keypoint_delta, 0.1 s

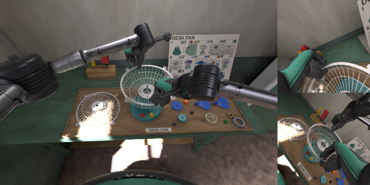R 84 379 272, 0 100 0, -38 0 93, 3, tips 15 36 124, 24 54 126, 6 55 125, -10 43 56, -22 41 51. L -5 379 491, 1 100 0, 38 0 -93, 1, tips 15 -36 124, 24 -52 125, 6 -52 125, -10 -42 56, -22 -41 51. Base. Head 0 49. Camera 1426, 0 77 64, 100 0 0

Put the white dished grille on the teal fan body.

R500501500498501504501501496t502512496i498493498m500496498r500500500l500500500 L500501499498501505502501497t501490497i499505498m500505498r500500500l500500500 B500500500 E500500
